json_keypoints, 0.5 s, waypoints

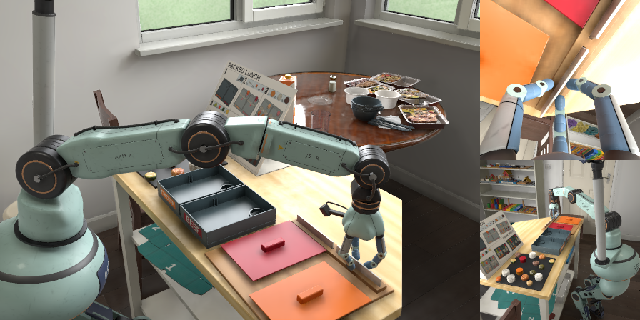R 642 -219 38, 1 0 -100, 94 33 1, 25, tips 0 -21 147, 18 10 146, -18 10 146. Base. Camera 196 -1033 752, 18 88 -45, 98 -20 0
{"arm": {"points": [640.5, -220.0, 157.9, 620.7, -226.9, 37.6, 663.4, -211.9, 38.3], "thumb": [0.0, -20.8, 146.8], "index": [17.8, 10.2, 146.2], "middle": [-17.8, 10.2, 146.2]}, "base": [0.0, 0.0, 0.000]}

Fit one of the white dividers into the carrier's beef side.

{"arm": {"points": [639.8, -221.2, 157.9, 619.8, -228.3, 37.6, 662.8, -213.1, 38.2], "index": [18.1, 10.3, 146.3], "middle": [-18.2, 10.3, 146.4]}, "base": [-0.1, -0.1, 0.000]}
